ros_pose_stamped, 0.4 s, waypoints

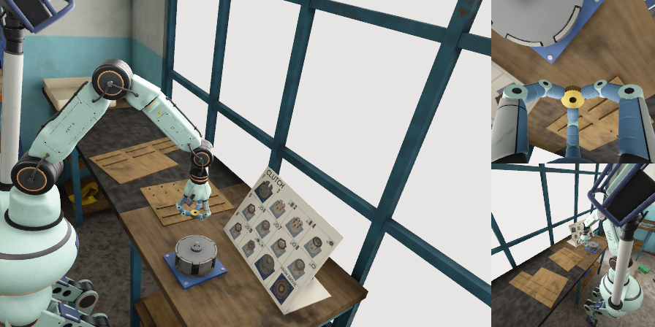R 413 -206 99, -1 1 -100, -23 97 1, 28, tips 0 -22 131, 19 11 131, -19 11 131. Base. Camera -154 -1129 922, 56 68 -48, 81 -56 15
pose: {position: {x: 0.4125, y: -0.2057, z: 0.0992}, orientation: {x: 0.114, y: -0.993, z: -0.006, w: 0.002}}
gripper: {position: 0.0279}
thumb: {thumb_x: 0.0000, thumb_y: -0.0221, thumb_z: 0.1311}
index: {index_x: 0.0188, index_y: 0.0106, index_z: 0.1313}
middle: {middle_x: -0.0194, middle_y: 0.0108, middle_z: 0.1310}
base: {forward: 0.0000, left: 0.0000, turn_left: 0.000}

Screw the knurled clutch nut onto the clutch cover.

pose: {position: {x: 0.3725, y: -0.2928, z: 0.1180}, orientation: {x: 0.167, y: -0.986, z: -0.003, w: 0.001}}
gripper: {position: 0.0135}
thumb: {thumb_x: 0.0000, thumb_y: -0.0161, thumb_z: 0.1281}
index: {index_x: 0.0107, index_y: 0.0065, index_z: 0.1262}
middle: {middle_x: -0.0115, middle_y: 0.0068, middle_z: 0.1269}
base: {forward: 0.0000, left: -0.0003, turn_left: 0.000}
